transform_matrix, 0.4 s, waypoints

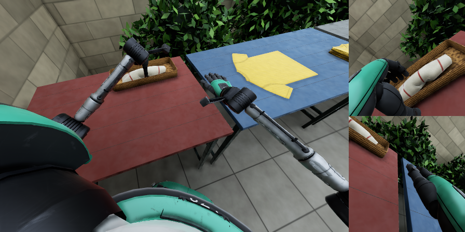R 558 33 89, 32 16 -93, 83 43 36, 29, tips 56 104 74, 27 143 97, 4 154 102, -18 145 97, -39 122 86. L 567 377 167, 25 20 -95, -74 -59 -32, 71, tips 15 -4 125, 21 -89 126, 4 -89 126, -13 -90 122, -28 -91 109. Base. Camera 114 28 513, 53 24 -81, 36 -93 -4
right matrix: -0.457 0.830 0.319 0.558 0.889 0.429 0.159 0.033 -0.004 0.356 -0.934 0.089; gripper: 0.029; thumb: 0.056 0.104 0.074; index: 0.027 0.143 0.097; middle: 0.004 0.154 0.102; ring: -0.018 0.145 0.097; little: -0.039 0.122 0.086
left matrix: 0.622 -0.744 0.245 0.567 -0.783 -0.589 0.201 0.377 -0.005 -0.317 -0.949 0.167; gripper: 0.071; thumb: 0.015 -0.004 0.125; index: 0.021 -0.089 0.126; middle: 0.004 -0.089 0.126; ring: -0.013 -0.090 0.122; little: -0.028 -0.091 0.109
base: 0.000 0.000 0.000

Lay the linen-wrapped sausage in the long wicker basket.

done
